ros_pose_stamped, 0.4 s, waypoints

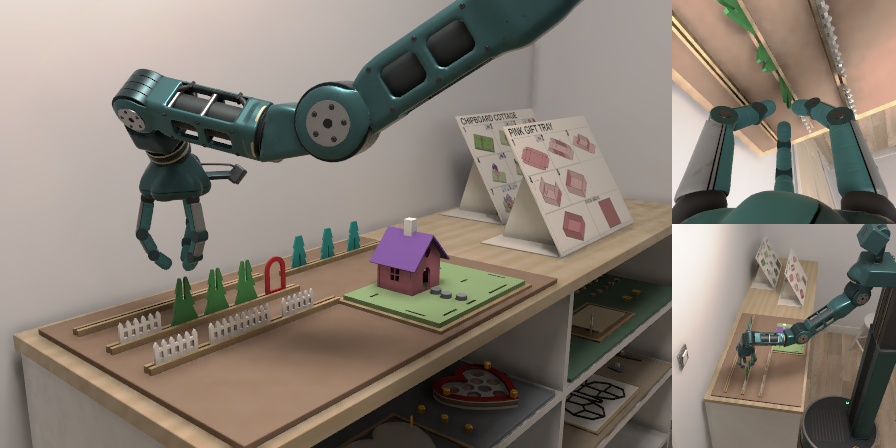R 625 100 919, 0 0 -100, -38 92 0, 24, tips 0 -20 152, 17 10 153, -17 10 152. Base. Camera -107 744 1193, 56 -80 -23, -82 -57 -1
pose: {position: {x: 0.6249, y: 0.1001, z: 0.9189}, orientation: {x: 0.196, y: -0.981, z: 0.000, w: 0.002}}
gripper: {position: 0.0236}
thumb: {thumb_x: 0.0000, thumb_y: -0.0203, thumb_z: 0.1522}
index: {index_x: 0.0171, index_y: 0.0099, index_z: 0.1526}
middle: {middle_x: -0.0175, middle_y: 0.0101, middle_z: 0.1525}
base: {forward: 0.0000, left: 0.0000, turn_left: 0.000}

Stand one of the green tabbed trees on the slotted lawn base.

pose: {position: {x: 0.6243, y: 0.1014, z: 0.8947}, orientation: {x: 0.199, y: -0.980, z: 0.000, w: -0.001}}
gripper: {position: 0.0241}
thumb: {thumb_x: 0.0000, thumb_y: -0.0201, thumb_z: 0.1526}
index: {index_x: 0.0157, index_y: 0.0091, index_z: 0.1526}
middle: {middle_x: -0.0165, middle_y: 0.0097, middle_z: 0.1524}
